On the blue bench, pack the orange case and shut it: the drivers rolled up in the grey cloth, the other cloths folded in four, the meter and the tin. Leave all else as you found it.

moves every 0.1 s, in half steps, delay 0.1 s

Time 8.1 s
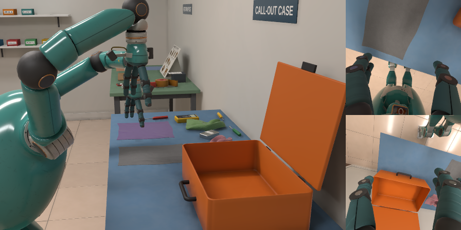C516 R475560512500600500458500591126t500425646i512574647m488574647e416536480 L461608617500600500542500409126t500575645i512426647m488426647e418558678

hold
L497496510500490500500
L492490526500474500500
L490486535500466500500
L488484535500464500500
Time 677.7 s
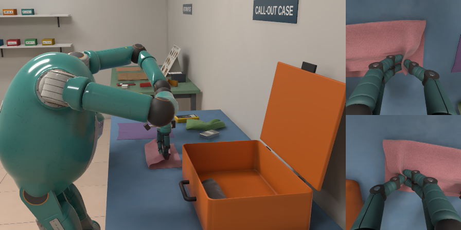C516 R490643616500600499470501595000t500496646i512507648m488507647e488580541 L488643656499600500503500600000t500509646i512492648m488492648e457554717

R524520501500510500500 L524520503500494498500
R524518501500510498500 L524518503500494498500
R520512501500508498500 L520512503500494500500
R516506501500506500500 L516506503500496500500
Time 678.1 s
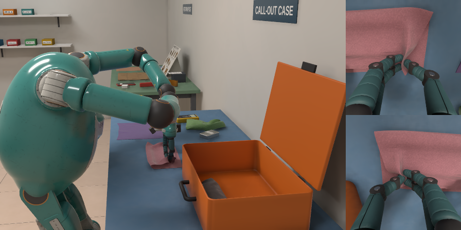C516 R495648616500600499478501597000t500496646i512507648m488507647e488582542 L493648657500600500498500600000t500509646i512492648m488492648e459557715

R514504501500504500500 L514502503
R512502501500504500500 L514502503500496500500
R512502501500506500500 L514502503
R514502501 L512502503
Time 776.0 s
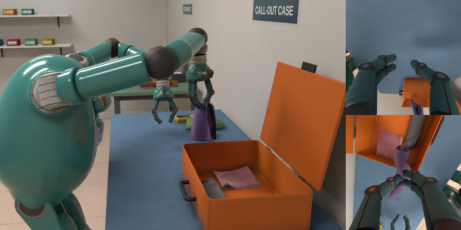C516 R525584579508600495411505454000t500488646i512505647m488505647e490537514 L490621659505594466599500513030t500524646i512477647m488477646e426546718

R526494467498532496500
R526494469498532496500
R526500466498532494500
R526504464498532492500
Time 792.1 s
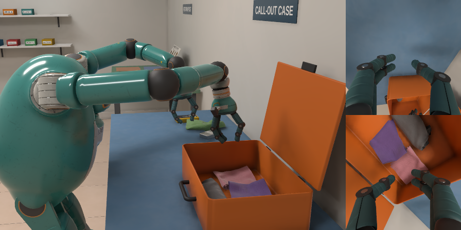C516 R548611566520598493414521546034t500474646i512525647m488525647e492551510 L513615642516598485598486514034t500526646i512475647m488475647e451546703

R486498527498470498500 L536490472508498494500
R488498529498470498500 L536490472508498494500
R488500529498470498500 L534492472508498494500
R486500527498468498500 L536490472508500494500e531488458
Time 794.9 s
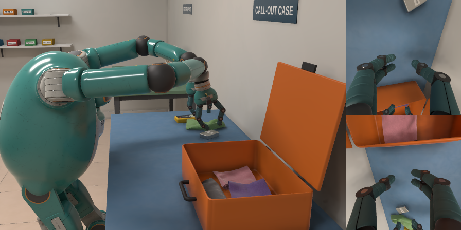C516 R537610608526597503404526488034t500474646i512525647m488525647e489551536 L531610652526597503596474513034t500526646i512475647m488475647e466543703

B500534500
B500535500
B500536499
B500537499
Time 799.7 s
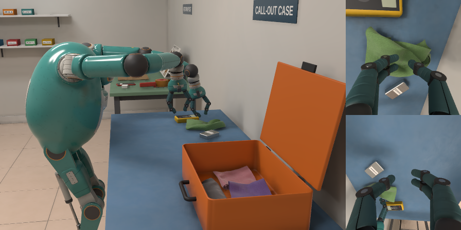C516 R507615681507599509401508487034t500473646i512525647m488525647e464552612 L539636736525597503596474513019t500519645i512483647m488482646e463563777

R483506477506500506500 L513528487
R487504481506500506500 L504526496
R487504483506500506500 L502524500
R487504485506500506500 L502524498
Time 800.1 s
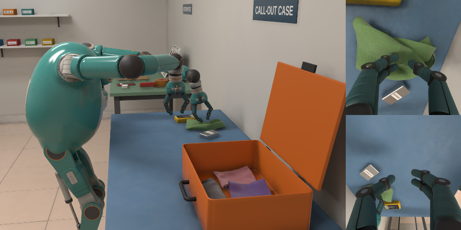C516 R503616676501599514401503487034t500473646i512525647m488525647e460553607 L541642734526597503596474513019t500519645i512483647m488482646e463569769

R489504483504500504500 L502524498
R489504483504498504500 L500522500
R493502490 L500514500
R498500496502500502500
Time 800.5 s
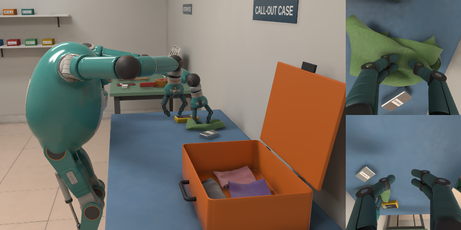C516 R500616673498599517401500487034t500473646i512525647m488525647e457553603 L541647734526597503596474513019t500519645i512483647m488482646e462572766

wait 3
L500500500
hold
L500502500
hold
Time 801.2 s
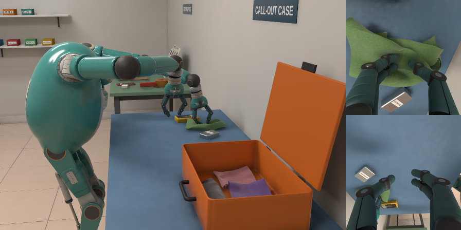C516 R500616673497598517401500487034t500473646i512525647m488525647e457553602 L541647734526597503596474513019t500519645i512483647m488482646e462573766

hold
hold
Li500499500
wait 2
L500502500
L500504500
L500506500i500499500
hold
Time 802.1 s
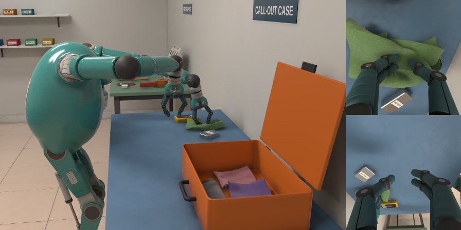C516 R500616673497598517401500487034t500473646i512525647m488525647e457553602 L541648734526597503596474513019t500519646i512482647m488482646e462573766

hold
L500502500
hold
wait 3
L496500500
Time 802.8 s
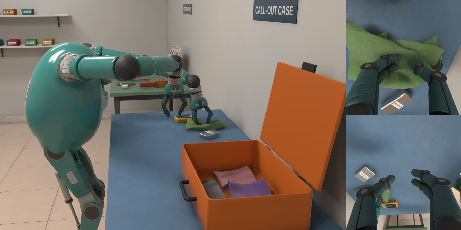C516 R500616673497598517401500487034t500473646i512525647m488525647e457553602 L541648734526597503596474513020t500519646i512482646m488482646e462573766

L488500497
L480500497
L472500496
L466500496
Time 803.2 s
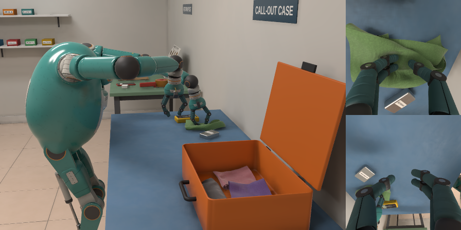C516 R500616673497598517401500487034t500473646i512525647m488525647e457553602 L538648733526597503596474513020t500519646i512482646m488482646e462572770

L464500494
L464500494
L464500494
L464502494
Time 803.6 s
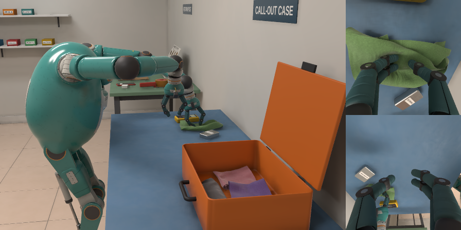C516 R500616673497598517401500487034t500473646i512525647m488525647e457553602 L530648732526596503596474513020t500519646i512482646m488482646e463569778

L466502494
L464502494
L464502494
L464502494
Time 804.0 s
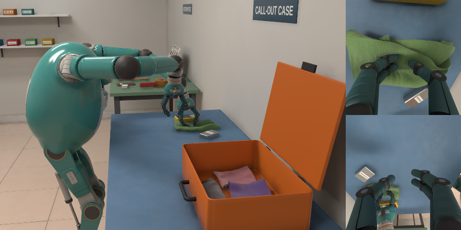C516 R500616673497598517401500487034t500473646i512525647m488525647e457553602 L522649730526597503596474513020t500519646i512482646m488482646e463567783

L464500494i500501500
L464500494i500500501
L466502494
L466502492i500499500
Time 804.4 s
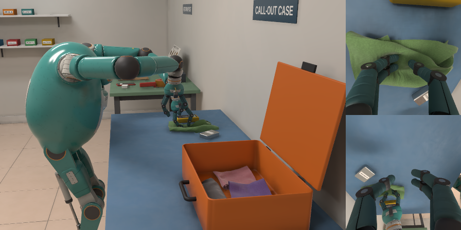C516 R500616673497598517401500487034t500473646i512525647m488525647e457553602 L514649729526597503596474513019t500519646i512483647m488482646e462565786

L465502488i500499500
L465500486
L465500486i500498500
L467502488
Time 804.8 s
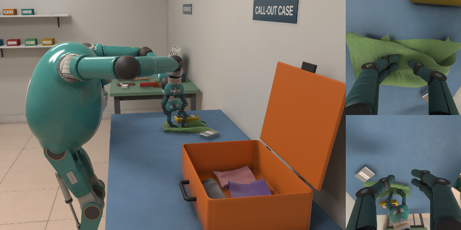C516 R500616673497598517401500487034t500473646i512525647m488525647e457553602 L506649727526597503596474513019t500519646i512483646m488482646e462564787

L467502488i500498500
L465500486
L465502486i500497501
L465502486
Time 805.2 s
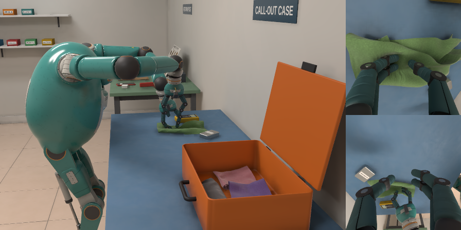C516 R500616673497598517401500487034t500473646i512525647m488525647e457553602 L499649724526597503596474513019t500519646i512482646m488482646e462564787

L465502486
L465502486
L465502486
L465502486i500497502
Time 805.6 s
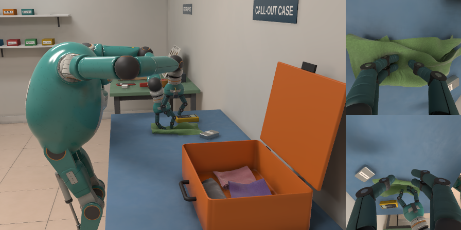C516 R500616673497598517401500487034t500473646i512525647m488525647e457553602 L491649721526597503596474513019t500519646i512483646m488482646e462564787

L467502484
L467500484
L465502486
L469502488i500496501
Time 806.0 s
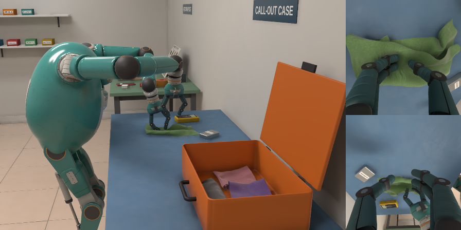C516 R500616673497598517401500487034t500473646i512525647m488525647e457553602 L484649718526597503596474513019t500519646i512483647m488482646e462564785

L477502491
L484502493i500495501
hold
hold
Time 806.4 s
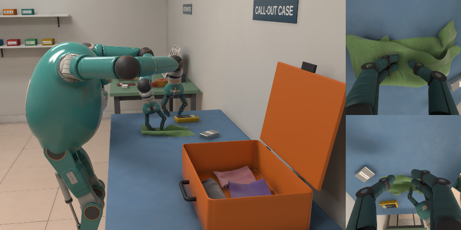C516 R500616673497598517401500487034t500473646i512525647m488525647e457553602 L479649716526597503596474513019t500519646i512483646m488482646e463564783

hold
L500486502t500507500i500487501m500493500
L500472504500502500500i500486501
L502464504t500506500i500491500
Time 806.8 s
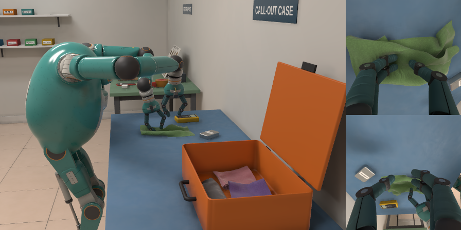C516 R500616673497598517401500487034t500473646i512525647m488525647e457553602 L479647716525597503596474513027t500522646i512476647m488479646e463564784

L502464504i500500499
L502464504i500504499
L504466508
L506462528498500506500
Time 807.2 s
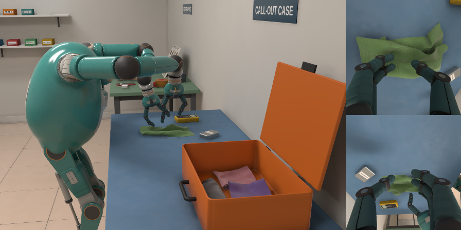C516 R500616673497598517401500487034t500473646i512525647m488525647e457553602 L479639717526597503596474512034t500526646i512473647m488475646e462559786

L511460551493502510500
L514462561493502512500
L514462563493500514500
L514460561493500514500e472474566
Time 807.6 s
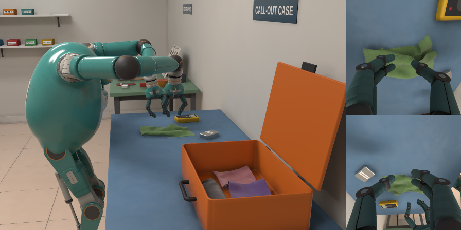C516 R500616673497598517401500487034t500473646i512525647m488525647e457553602 L481631728519598499598482512034t500526646i512474646m488475646e459554798

L512462561493502514500e470474562
L512460559493502514500
L513464557493500512500
L508478537496500508500
